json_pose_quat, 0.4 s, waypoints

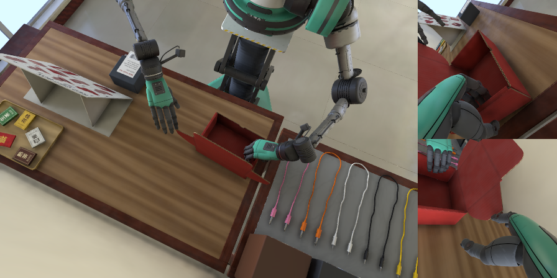R 516 -152 161, 13 6 -99, 70 70 13, 74, tips 54 38 119, 23 123 116, 5 130 118, -16 128 110, -35 114 95. L 498 206 59, 17 -1 -99, 7 100 0, 35, tips 15 -22 124, 21 -72 125, 4 -72 125, -12 -72 121, -28 -74 109. Base. Camera 822 120 975, -32 -11 -94, -42 91 3
{"right": {"position": [0.516, -0.152, 0.161], "rotation": [0.047, 0.383, 0.921, 0.053], "gripper": 0.074, "thumb": [0.054, 0.038, 0.119], "index": [0.023, 0.123, 0.116], "middle": [0.005, 0.130, 0.118], "ring": [-0.016, 0.128, 0.110], "little": [-0.035, 0.114, 0.095]}, "left": {"position": [0.498, 0.206, 0.059], "rotation": [0.086, 0.033, 0.996, -0.001], "gripper": 0.035, "thumb": [0.015, -0.022, 0.124], "index": [0.021, -0.072, 0.125], "middle": [0.004, -0.072, 0.125], "ring": [-0.012, -0.072, 0.121], "little": [-0.028, -0.074, 0.109]}, "base": [0.000, 0.000, 0.000]}

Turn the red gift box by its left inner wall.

{"right": {"position": [0.518, -0.154, 0.162], "rotation": [0.048, 0.395, 0.916, 0.052], "gripper": 0.081, "thumb": [0.074, 0.039, 0.110], "index": [0.024, 0.125, 0.114], "middle": [0.004, 0.145, 0.108], "ring": [-0.017, 0.141, 0.101], "little": [-0.038, 0.122, 0.087]}, "left": {"gripper": 0.029, "thumb": [0.015, -0.026, 0.125], "index": [0.021, -0.067, 0.125], "middle": [0.004, -0.067, 0.125], "ring": [-0.012, -0.068, 0.121], "little": [-0.028, -0.069, 0.109]}}
